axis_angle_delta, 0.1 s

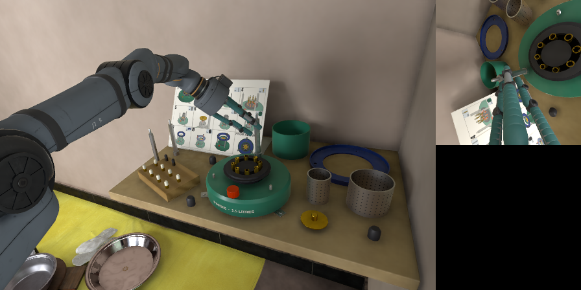R 833 9 178, 41 -59 -69, -91 -21 -36, 33. Base. Camera 118 -268 523, 77 44 -46, 45 -89 -11

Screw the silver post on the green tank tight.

position: -0.1 -0.1 0.1; rotation: 0.20 0.14 0.97 6.2
base: 0.0 0.0 0.0
